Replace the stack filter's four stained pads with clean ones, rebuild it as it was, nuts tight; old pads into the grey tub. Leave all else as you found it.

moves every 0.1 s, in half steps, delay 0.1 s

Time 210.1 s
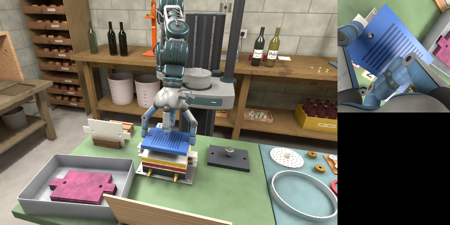C529 R499601385492594467403500524137t500420657i477500597m500577657r514500630e500511472

R500530500
R500516500
hold
hold
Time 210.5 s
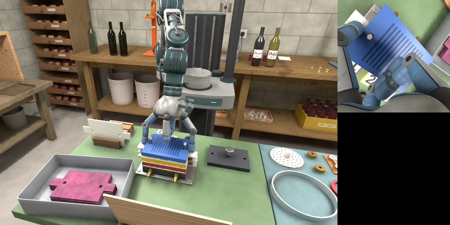C529 R499607385492594467403500524137t500420657i477500597m500577657r514500630e501513470

hold
R500500500t500495501m500501502
Rt500502504m500496503
Rt500508506m500494504
Rt500509506m500493504
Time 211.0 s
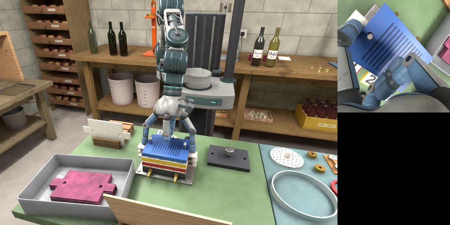C529 R499606385492594467403500523139t500419660i477500597m500577659r514500630e500512470

Rt500504504m500496503
Rt500492499m500500501
Rt500478491m500507499
hold
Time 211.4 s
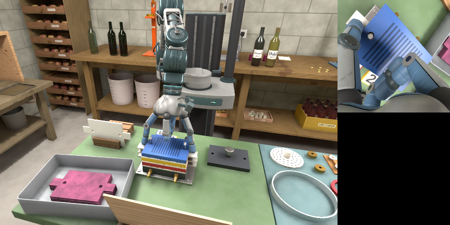C529 R499606385492594467403500523149t500411660i477500597m500579661r514500630e500512471

R500502500500500500500t500494496m500518494
R500500500m500511496
Rt500506502m500506498
hold
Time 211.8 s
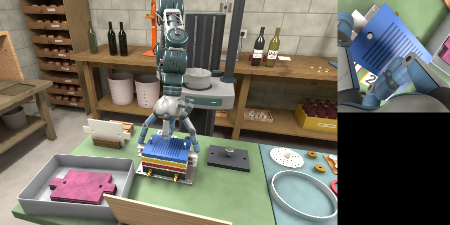C529 R499607385492594467403500523160t500405656i477500597m500592657r514500630e500512471

R500494500m500499501
R500462500t500501501
R496430502500492503500
R479420513497464516500
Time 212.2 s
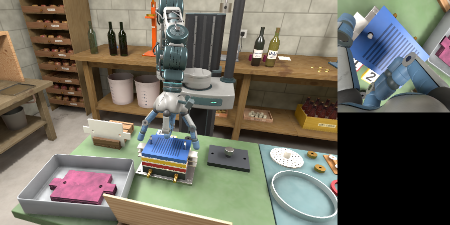C529 R499599385492594466402499521160t500406657i477500597m500591658r514500630e500510473

R458428522494436529500
R447442529493420536500e485480565
R444458529494414542500
R442468530493414546500
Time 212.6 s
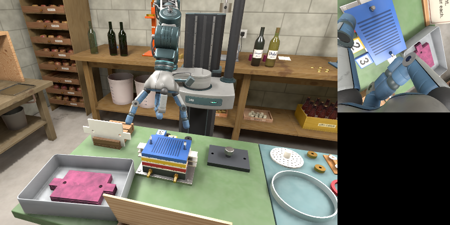C529 R488586390490590457409474468160t500406658i477500597m500591658r514500630e497505487

R442474530493416549500
R440480531495418553500
R442486532496418554500
R439492533497420557500
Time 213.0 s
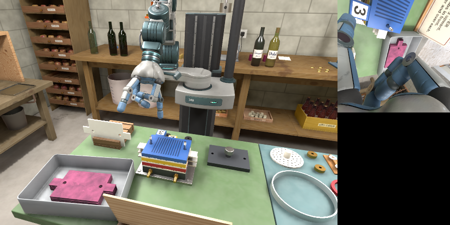C529 R476581397487583446459446427160t500406658i477500597m500591658r514500630e495501498

R439498533497422560500
R436506533497424563500
R436514533496426564500
R435522534496428567500
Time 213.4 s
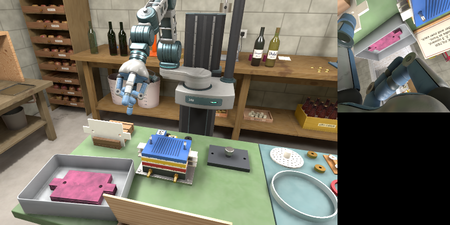C529 R462582404484575435530441425160t500406658i477500597m500591658r514500630e492500507

R434530536498430571500e483516520
R432536535500434572500
R434538536500436572500
R438536531499442570500
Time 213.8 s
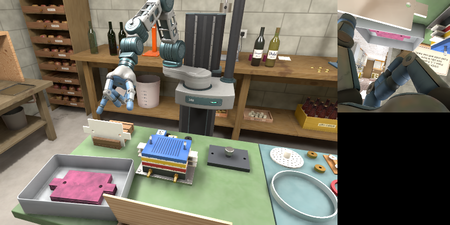C529 R447589411482565426585473455160t500406658i477500597m500591658r514500630e487504509

R447532529499454561500
R469520518498474537500
R489508507500490513500
hold
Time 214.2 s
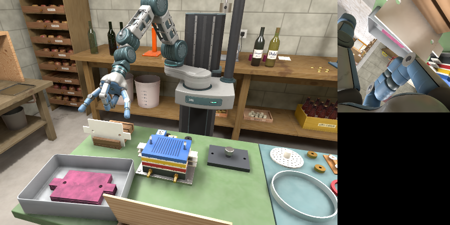C529 R440593415481559421597500476160t500406658i477500597m500591658r514500630e482507510

hold
R497536500
R497568500
R497574500
